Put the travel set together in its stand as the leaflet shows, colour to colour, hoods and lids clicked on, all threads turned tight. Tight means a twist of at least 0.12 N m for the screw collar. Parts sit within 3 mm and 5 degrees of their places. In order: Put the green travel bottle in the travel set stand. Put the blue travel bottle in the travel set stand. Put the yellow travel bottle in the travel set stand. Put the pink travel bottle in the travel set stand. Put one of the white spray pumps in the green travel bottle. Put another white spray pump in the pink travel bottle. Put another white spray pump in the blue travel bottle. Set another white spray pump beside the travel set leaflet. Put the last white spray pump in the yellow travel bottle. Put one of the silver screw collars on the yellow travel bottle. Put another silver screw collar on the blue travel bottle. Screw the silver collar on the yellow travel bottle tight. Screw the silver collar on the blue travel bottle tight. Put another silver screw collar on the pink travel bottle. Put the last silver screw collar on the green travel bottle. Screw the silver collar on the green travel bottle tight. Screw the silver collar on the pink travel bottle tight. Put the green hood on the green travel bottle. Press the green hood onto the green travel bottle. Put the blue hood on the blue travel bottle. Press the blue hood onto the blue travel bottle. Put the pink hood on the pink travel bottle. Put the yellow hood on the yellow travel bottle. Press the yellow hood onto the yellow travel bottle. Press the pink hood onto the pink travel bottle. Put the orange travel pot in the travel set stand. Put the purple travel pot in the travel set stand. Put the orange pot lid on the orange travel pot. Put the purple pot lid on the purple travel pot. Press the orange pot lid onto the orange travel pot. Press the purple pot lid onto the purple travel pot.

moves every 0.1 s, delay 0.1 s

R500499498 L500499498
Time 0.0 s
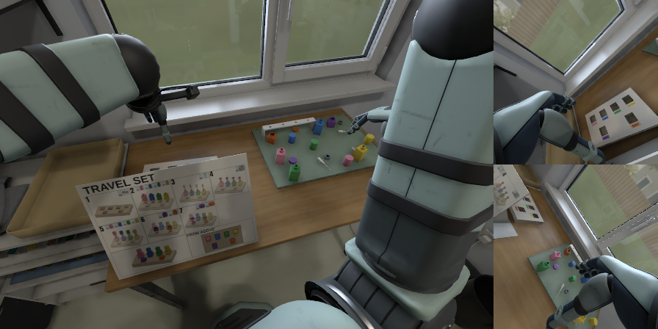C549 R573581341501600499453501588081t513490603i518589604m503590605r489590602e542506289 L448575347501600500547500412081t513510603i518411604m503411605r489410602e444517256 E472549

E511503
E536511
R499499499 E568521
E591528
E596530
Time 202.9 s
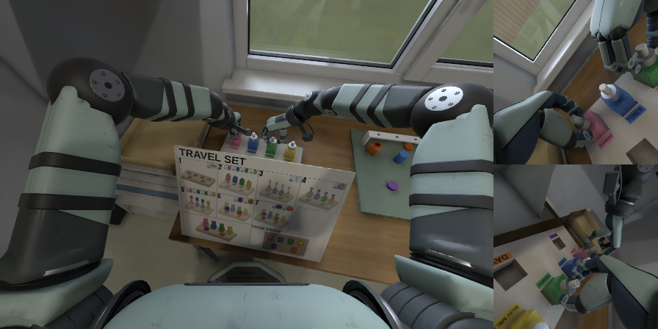C558 R522636361500600500401500513027t512519604i520558605m505559605r491534556e574551304 L489635371501600500487500401028t513481604i520441605m506441605r492466555e449542304 E500557

R499499498500478500500t500504500m500496500 L501499498500477500500t500497500i500505500m500505500
Rt500504500m500496500 Lt500497500i500505500m500505500
Rt500499500i499501500m500496500 L499499498t500501500i500503500m499500500
R499499498500505500500t500499500m500496500 L499499498500505500500t500497499i500501499m500502499
R499499499500513500500m500495500 L499500499500513500500t501492498i499502499m500503498r500500498
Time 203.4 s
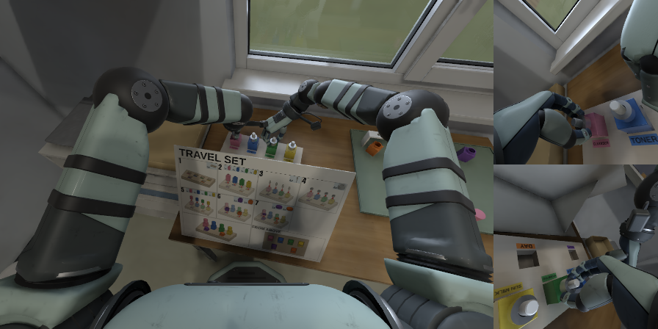C558 R522636361500600500403500475020t512522605i520556605m505554605r491534556e566556307 L489635371501600501525500403021t512479604i520447606m505446606r492466555e460545304 E500557

R500499499500526500500t500502500m500499500 L499500500500526500500t501490498i499503499m500504498
R500500498500541500500t501507499i500498500m500499499r500500499e528487489 L498500500500541500500r500500497e463496502
R500499497500551500500r500500497 L498500499500550500500t500491498i500505499m500505499
R499499497500554500500i500497499 L497500499500554499500t500491498i499506498r500500498
R499499499500554500500t502505499i500496499m500498500 L498500500500555499500r500500498
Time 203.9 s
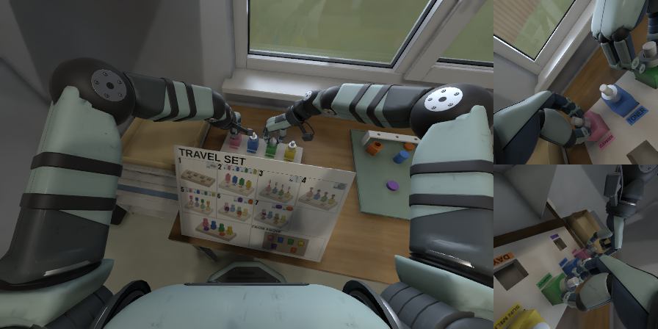C558 R522636361501600499405501530018t512524605i520557606m505551605r491534554e577550303 L489635371500600500471500404019t513477604i520446605m505446605r492466552e446542304 E500557

R499499499501554500500t502507498i499495499m500497499r500500498e500494498 L498500500500555499500r500500498
R499499499501554500500t503508498r500500498 L498500500500554499500r500500498
R500499499501552500500t503509498i499495499r500500498 L498500500500552499500
R499498500501544500500t502506499i500496499 L498500500500544500500t499494499i500503500m500503499
R499498500501525500500t500501500i500499500m500499500r500500501 L499500499500525500500t500499500i500501500m500501500r500500501
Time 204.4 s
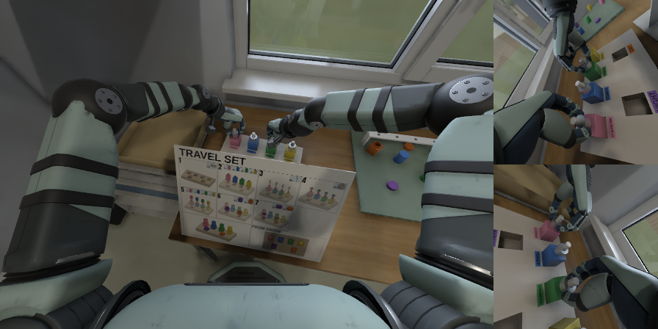C558 R522636360500600499470501595017t512525604i520556605m505550605r491534551e575545302 L488635372501600500405501469019t513477604i519447605m505446605r492466550e440553308 E500557

Rt499499500i500501500m500501500 L499500498500507500500t500501500i500499500m500499500
R500499499500500500500t500499500
Rt500499500i500501500m500502500 Lt500501500i500499500m500499500
Rt500499500i500501500m500502500 L500500498t500501500i500499500m500499500
Rt500496500i500504500m500504500 Lt500504500i500496500m500496500
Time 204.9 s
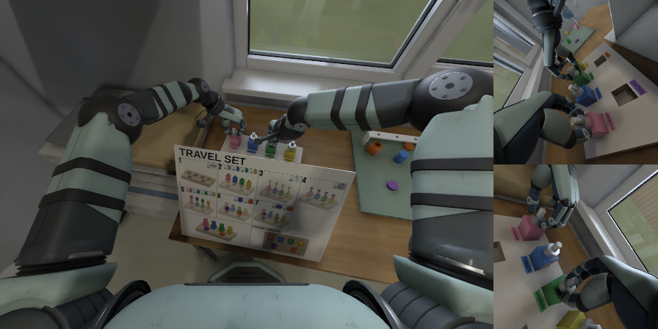C558 R522636361500600500491500600020t511523605i520558606m505552605r491534552e569545303 L488635372501600500400501491022t513479604i520445605m505445605r492466550e442560309 E500557

Rt501493500i500507500m500510500r500500501 Lt500506500i500493500m500491500r500500502
Ri500505500r500500502 Lt499505500m500493500r500500503
Ri500502500r500500503 Lt499502500i500496500r500500504
hold
R500500499500495500500 L500499498500495500500
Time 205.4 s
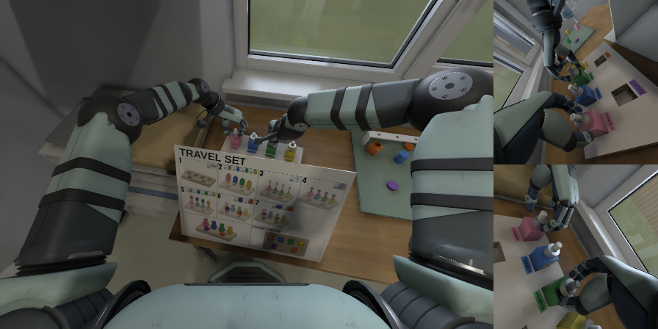C558 R522636361500600500491500600034t512516605i520564606m505562605r491534554e570545303 L488635372501600500400501490035t513484604i520438605m506437606r492466554e442559309 E500557

R500500499500481500500 L501499498500482500500
R501500499500467500500m500501501 L501499497500467500500r500500501e490474494
R501499499500457500500 L501499497500457500500
R500499499500452500500 L501498497500452501500
R500499500500450500500 L500498498500450501500
